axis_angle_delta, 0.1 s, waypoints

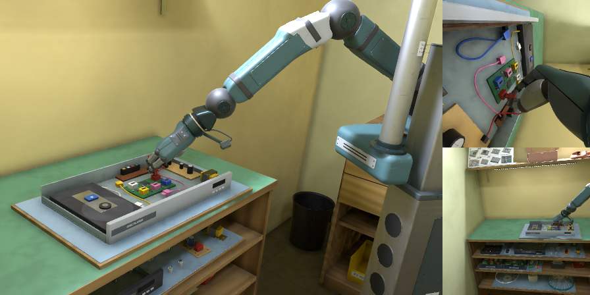R 133 712 55, 53 33 -78, -62 78 -10, 3, tips 15 34 124, 16 61 126, 7 44 67. Base. Camera -882 891 490, 89 -31 -33, -29 -95 10

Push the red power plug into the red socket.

position: 0.0 0.0 0.0; rotation: 0.57 0.76 -0.30 0.5; gripper: 0.0; thumb: 0.0 0.6 -0.2; index: 0.1 -0.4 -0.2; middle: 0.0 0.0 0.0
base: 0.0 0.0 0.0
